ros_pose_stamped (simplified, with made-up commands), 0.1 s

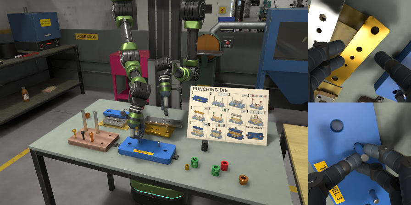R 636 75 952, -24 -2 -97, -95 22 23, 0, tips 0 -5 144, 12 13 146, -12 0 143. L 456 159 1022, 0 0 -100, 94 34 0, 39, tips 0 28 146, 12 -27 147, -12 -27 147. Base. Camera 1504 453 1540, -87 -29 -40, -31 95 -2
right_pose: {position: {x: 0.6358, y: 0.0748, z: 0.9516}, orientation: {x: 0.619, y: -0.776, z: -0.069, w: 0.099}}
right_gripper: {position: 0.0000}
right_thumb: {thumb_x: 0.0000, thumb_y: -0.0054, thumb_z: 0.1435}
right_index: {index_x: 0.0115, index_y: 0.0131, index_z: 0.1462}
right_middle: {middle_x: -0.0115, middle_y: 0.0005, middle_z: 0.1432}
left_pose: {position: {x: 0.4559, y: 0.1590, z: 1.0218}, orientation: {x: -0.573, y: -0.820, z: -0.003, w: 0.000}}
left_gripper: {position: 0.0386}
left_thumb: {thumb_x: 0.0000, thumb_y: 0.0284, thumb_z: 0.1456}
left_index: {index_x: 0.0115, index_y: -0.0275, index_z: 0.1465}
left_middle: {middle_x: -0.0115, middle_y: -0.0271, middle_z: 0.1470}
base: {forward: 0.0000, left: 0.0000, turn_left: 0.000}

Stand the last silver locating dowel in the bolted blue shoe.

right_pose: {position: {x: 0.6348, y: 0.0748, z: 0.9457}, orientation: {x: 0.619, y: -0.776, z: -0.069, w: 0.098}}
right_thumb: {thumb_x: 0.0000, thumb_y: 0.0099, thumb_z: 0.1359}
right_index: {index_x: 0.0115, index_y: -0.0089, index_z: 0.1352}
right_middle: {middle_x: -0.0115, middle_y: -0.0080, middle_z: 0.1384}
left_pose: {position: {x: 0.4557, y: 0.1590, z: 1.0219}, orientation: {x: -0.573, y: -0.820, z: -0.003, w: 0.000}}
left_gripper: {position: 0.0385}
left_index: {index_x: 0.0115, index_y: -0.0265, index_z: 0.1461}
left_middle: {middle_x: -0.0115, middle_y: -0.0268, middle_z: 0.1469}
base: {forward: 0.0001, left: -0.0001, turn_left: 0.000}
